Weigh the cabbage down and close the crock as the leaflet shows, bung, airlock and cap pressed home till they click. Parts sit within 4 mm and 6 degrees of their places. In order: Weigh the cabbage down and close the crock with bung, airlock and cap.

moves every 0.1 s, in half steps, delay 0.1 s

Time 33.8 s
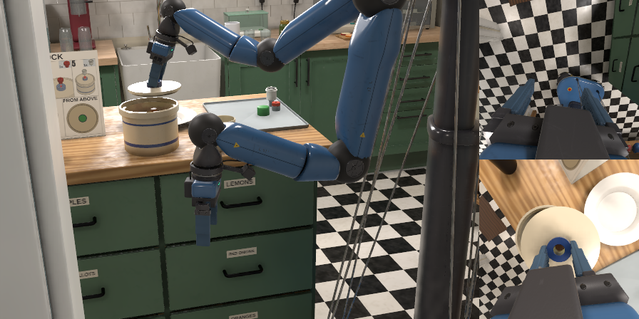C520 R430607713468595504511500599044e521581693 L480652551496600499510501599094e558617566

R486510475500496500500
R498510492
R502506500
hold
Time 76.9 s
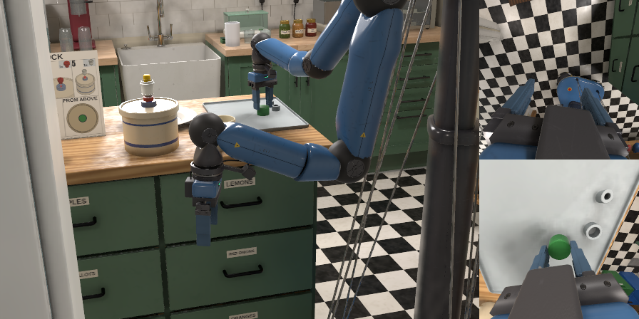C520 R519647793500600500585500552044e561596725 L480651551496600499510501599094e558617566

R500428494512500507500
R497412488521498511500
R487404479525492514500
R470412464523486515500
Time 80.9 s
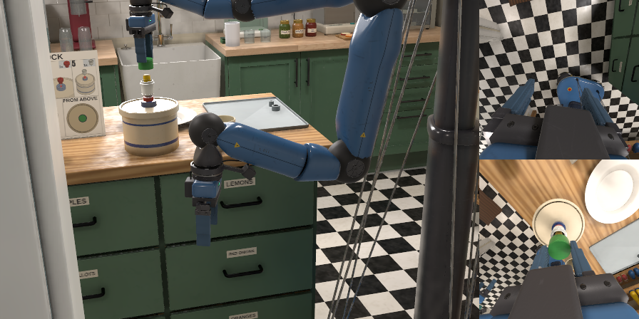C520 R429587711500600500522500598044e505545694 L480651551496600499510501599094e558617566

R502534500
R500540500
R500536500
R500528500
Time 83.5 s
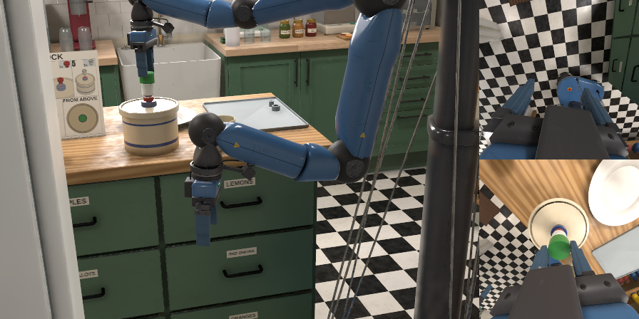C520 R429598711500600500522500598044e506550693 L480651551496600499510501599094e558617566

hold
R502500500
hold
hold
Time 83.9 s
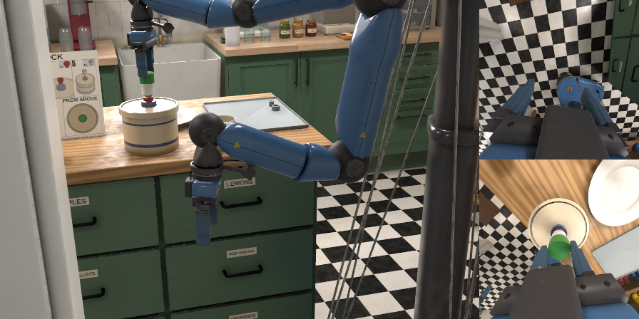C520 R429598711500600500522500598055e506550694 L480651551496600499510501599094e558617566

hold
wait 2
R500478498
R500458498500500502514
R504456498503500510500
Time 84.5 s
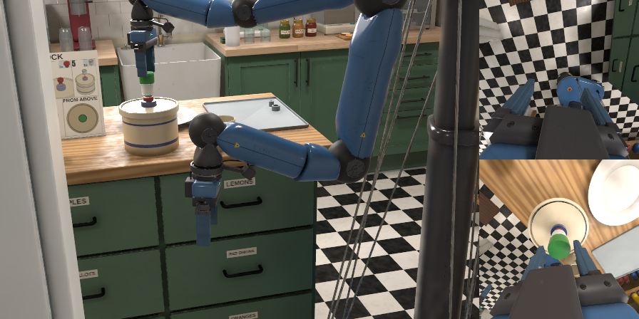C520 R429593711499600500522500598056e506549694 L480651551496600499510501599094e558617566

R512466497505500518500
R516470497505500524500
R520478497506500530500
R526486496508500534500
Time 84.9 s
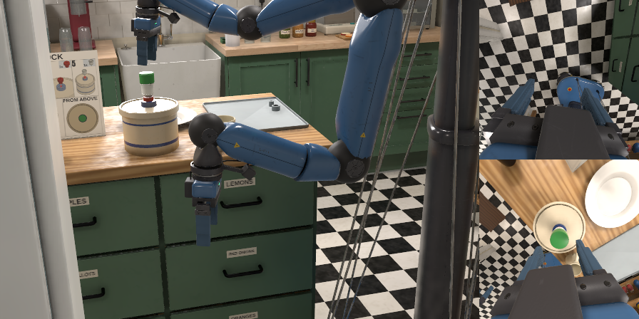C520 R431587710484599504522500598070e512566692 L480651551496600499510501599094e558617566

R538490492508500536500
R549492487508500536500
R569494484508500536500
R583494481508500536500
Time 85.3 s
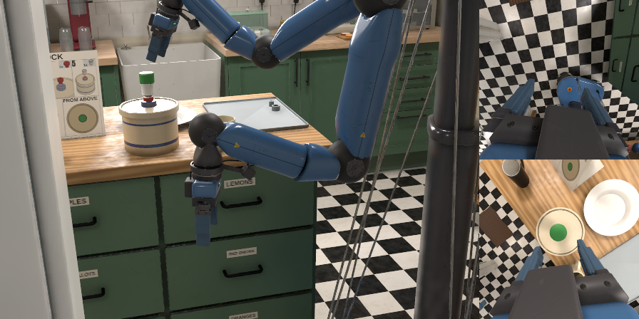C520 R440584708458590509522500598070e526587689 L480651551496600499510501599094e558617566

R591494478508500532500
R587494479508500526500
R567496484503500514500
R545498489500500504500
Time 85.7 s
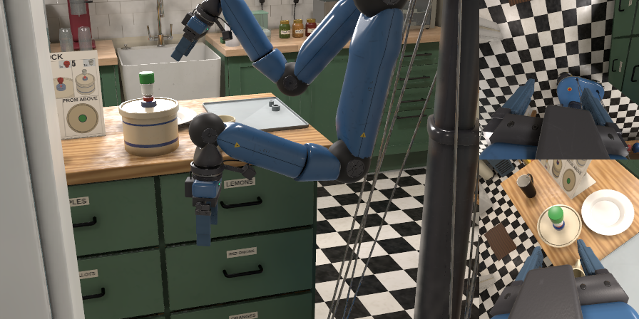C520 R459583704439578514522500598070e542602685 L480651551496600499510501599094e558617566

R520502495
hold
hold
hold
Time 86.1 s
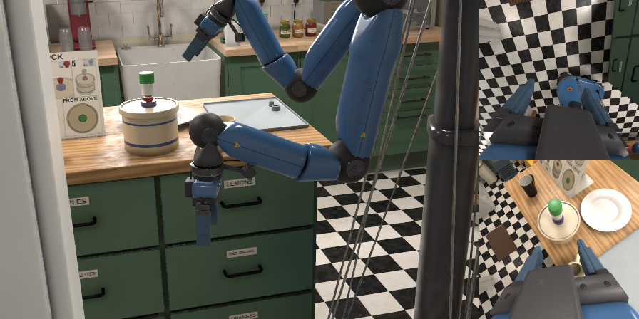C520 R463583703439578514522500598070e543603685 L480651551496600499510501599094e558617566

R502498500
hold
hold
hold
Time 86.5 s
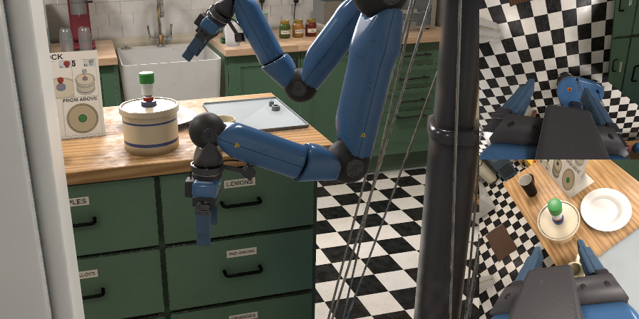C520 R463583703439578514522500598070e543603685 L480651551496600499510501599094e558617566

hold
hold
hold
hold
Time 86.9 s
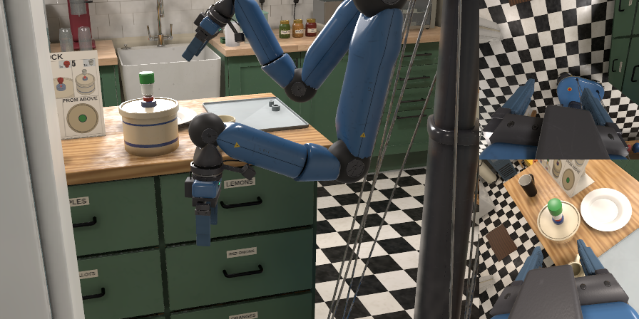C520 R463583703439578514522500598070e543603685 L480651551496600499510501599094e558617566

hold
hold
hold
hold
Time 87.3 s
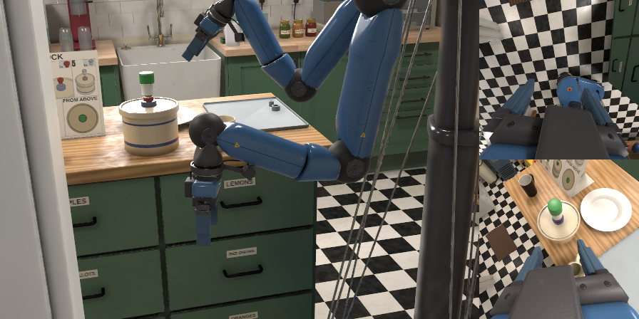C520 R463583703439578514522500598070e543603685 L480651551496600499510501599094e558617566

done
